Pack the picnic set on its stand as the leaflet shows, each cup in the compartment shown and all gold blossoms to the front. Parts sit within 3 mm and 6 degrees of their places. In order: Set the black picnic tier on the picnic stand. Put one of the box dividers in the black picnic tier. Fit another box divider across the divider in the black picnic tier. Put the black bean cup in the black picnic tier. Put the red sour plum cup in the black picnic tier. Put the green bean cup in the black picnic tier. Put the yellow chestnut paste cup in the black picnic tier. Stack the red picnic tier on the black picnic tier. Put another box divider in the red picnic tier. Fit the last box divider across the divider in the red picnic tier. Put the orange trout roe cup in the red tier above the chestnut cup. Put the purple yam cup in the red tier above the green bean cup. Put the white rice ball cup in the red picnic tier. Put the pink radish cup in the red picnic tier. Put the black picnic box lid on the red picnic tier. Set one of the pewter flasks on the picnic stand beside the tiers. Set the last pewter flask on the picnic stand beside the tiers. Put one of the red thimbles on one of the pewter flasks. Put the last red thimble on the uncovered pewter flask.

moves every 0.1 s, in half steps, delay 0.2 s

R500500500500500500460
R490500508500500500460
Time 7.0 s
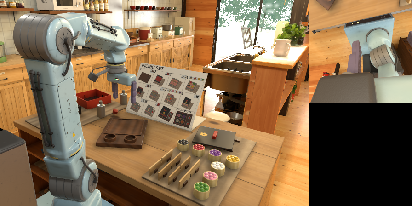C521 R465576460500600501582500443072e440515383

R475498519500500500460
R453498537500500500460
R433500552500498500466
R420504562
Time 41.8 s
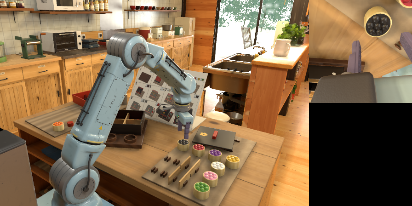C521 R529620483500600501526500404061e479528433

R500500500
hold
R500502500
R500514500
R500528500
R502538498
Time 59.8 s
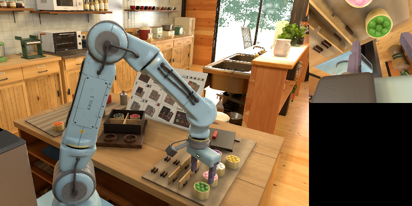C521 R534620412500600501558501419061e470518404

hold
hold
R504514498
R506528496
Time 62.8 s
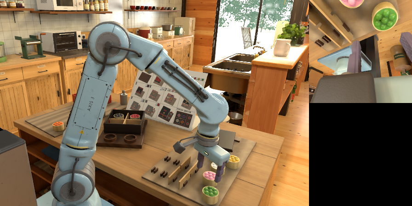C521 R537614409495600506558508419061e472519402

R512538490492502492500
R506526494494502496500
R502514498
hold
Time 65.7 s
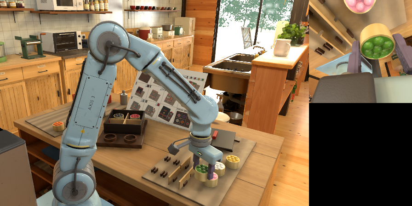C521 R534618416502600500558499419049e470519405

R448476583
R448480585500498500500
R448484585500498500500
R446486585500498500500
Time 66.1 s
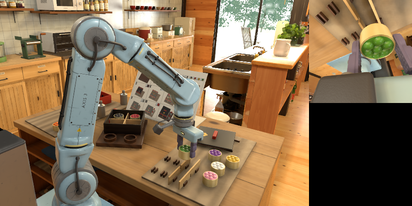C521 R522611434501600500560499420049e460516406

R446490587500496500500
R446492587
R448494585
R448496585502498500500
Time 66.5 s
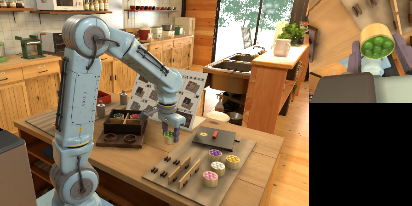C521 R510608453501600500562499421049e456516408

R446498589502496500500
R446498587
R446500587500498500500
R446502585500498500500
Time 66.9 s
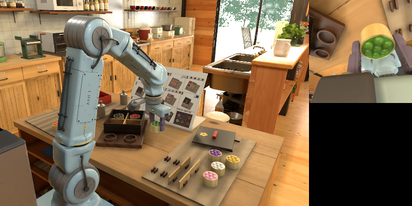C521 R498607472501600500563500422049e456516413

R448506587500498500500e519514545
R448508587500496500500
R448510585
R446512585
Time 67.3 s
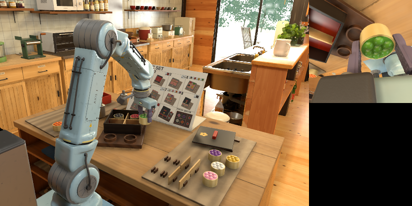C521 R486608491501600500564499423049e458519422

R452516575502498500500
R460518563
R471518547
R483514528
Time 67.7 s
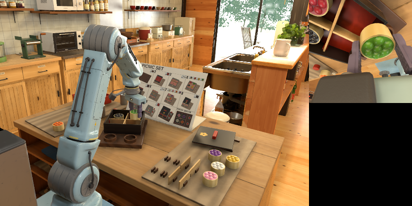C521 R474611508501600501565500424049e460523435

R494508510
hold
R500500500
R500498500
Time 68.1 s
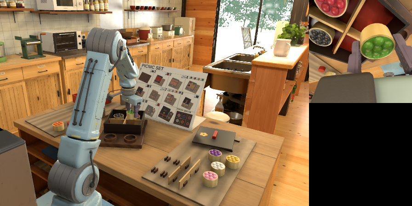C521 R471614514501600501565500424049e460526441

hold
hold
R502514500
R502528500
R502542502
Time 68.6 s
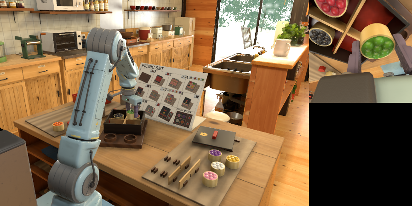C521 R471614514501600501565500424049e460526441

R500548500
R500546500
R500536500
R500526500
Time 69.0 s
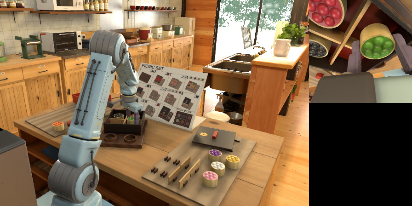C521 R471623514501600501565500424049e462528445

R500516500500500502504
hold
R500502498500500500500
hold
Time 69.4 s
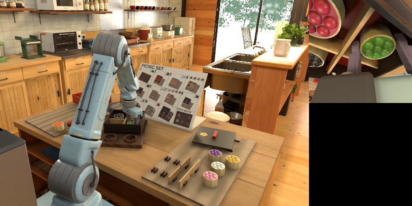C521 R471628514500600501565501424053e463530447

R500500500
hold
hold
R500484500
R500464502
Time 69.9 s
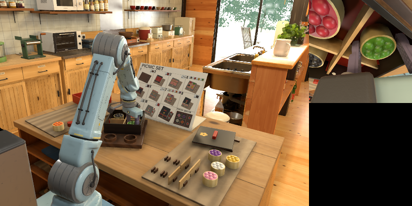C521 R471629514501600501565500424053e463530447

R500440500
R506424496500500500508
R533434479
R561458460
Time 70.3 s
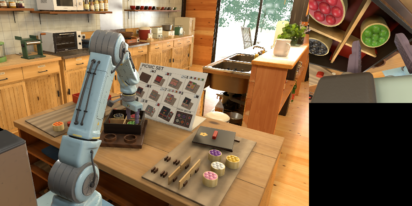C521 R471619514501600501566500424053e462528444

R581476448498502502500
R588484442
R594492441500504500500
R592496443
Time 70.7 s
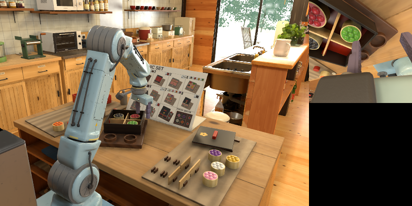C521 R485610505500600500565500424061e463524435

R590500442500502500500
R590502442500502500500
R592504443500504500500
R592506443
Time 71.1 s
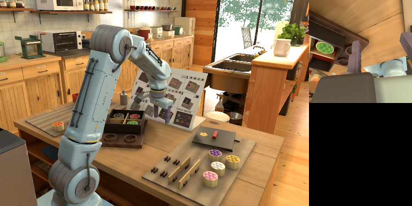C521 R506609492500600501564500423061e468523429

R590506442500504500500
R592506441
R592510443
R592512443500504498500e548516485
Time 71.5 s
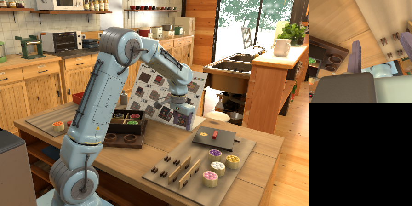C521 R526610479500600501561501421061e475524425

R590512444
R590514442500504500500
R590518442
R590520442500502500500
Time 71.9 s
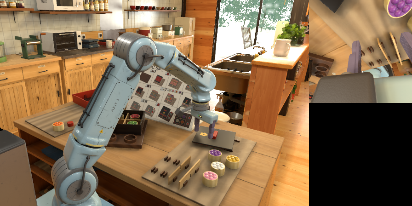C521 R549613465500600501559500419061e488529422

R581522448
R569524456500502498500
R551522467
R531518481
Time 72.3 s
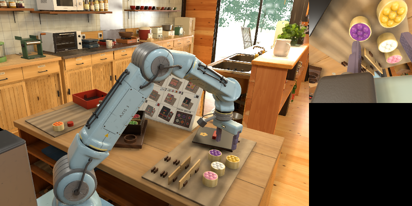C521 R567618454500600501558500419061e500536420

R512510492
hold
hold
R500500500
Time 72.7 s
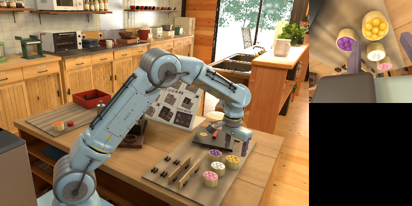C521 R571620451501600501558500419061e503538419

R500502500
R500514500
R500528498
R500538498
R500542498498500500500
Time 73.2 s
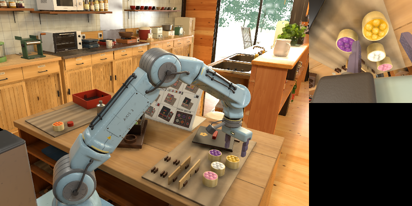C521 R571622451501600501558500419061e503538420

R502538498
R502528498
R500520496
R500512498
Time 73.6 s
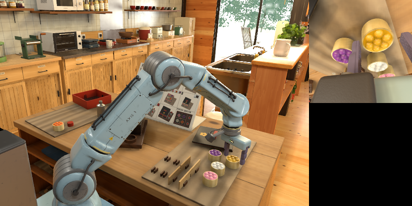C521 R571630451501600500558499419061e506541421

hold
hold
R500500500500500500485
hold
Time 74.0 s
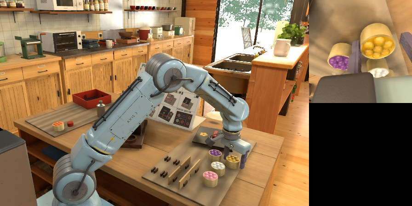C521 R572633450501600500558499419061e507542421

hold
hold
hold
hold
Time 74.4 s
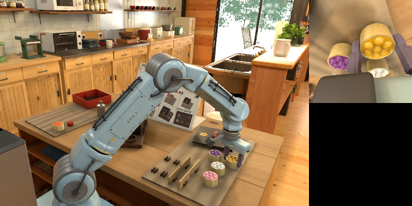C521 R572633450501600500558499419049e507542421

R500484500
R498464502
R488442508
R472432517
R447434529
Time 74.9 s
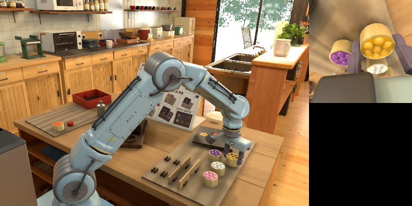C521 R571629450501600500558499419049e505540420

R427448538500498502500
R419462544
R415470546500498500500
R411476548500498500500
